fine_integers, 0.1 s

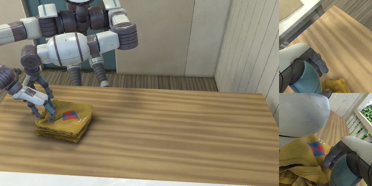R 701 -305 123, 4 6 -100, 53 84 7, 47, tips 22 24 153, 30 92 155, 6 92 154. L 553 -294 115, 22 38 -90, 47 76 44, 47, tips 21 -24 153, 30 -92 154, 6 -92 154. Base. Camera 1643 -183 944, -73 27 -63, 34 94 0
70143,-30531,12298,8681,29979,982,4724,2158,2412,15288,2954,9179,15479,569,9173,15442,55327,-29420,11496,8072,28406,6636,4700,2120,-2434,15287,3004,-9159,15429,594,-9189,15429,0,0,0

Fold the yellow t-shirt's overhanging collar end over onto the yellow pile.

70201,-30470,12297,8694,30021,863,4750,2094,2412,15305,2954,9127,15455,571,9152,15423,54811,-28969,11781,8076,28475,6349,4648,2126,-2468,15285,2989,-9128,15424,599,-9128,15445,5,3,0
